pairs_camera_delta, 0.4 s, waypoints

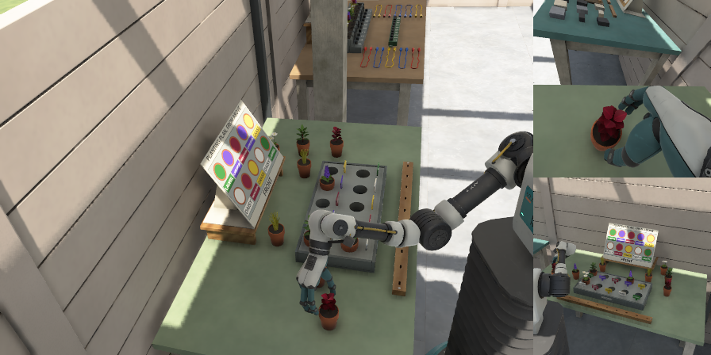R 160 350 1342, 32 87 36, -71 48 -52, 68, tips 15 6 124, 23 88 125, 6 88 125, -10 40 66, -22 39 59. Base. Camera 1161, -9 -79 -61

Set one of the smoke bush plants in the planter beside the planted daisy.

position x=+15 y=+33 z=+11 grip=-7 thumb thumb_x=+0 thumb_y=+6 thumb_z=+0 index index_x=+0 index_y=-6 index_z=+0 middle middle_x=+0 middle_y=-6 middle_z=+0 ring ring_x=+0 ring_y=+0 ring_z=-1 little little_x=+0 little_y=+0 little_z=+0 | base forward=+0 left=+0 turn_left=+0.0
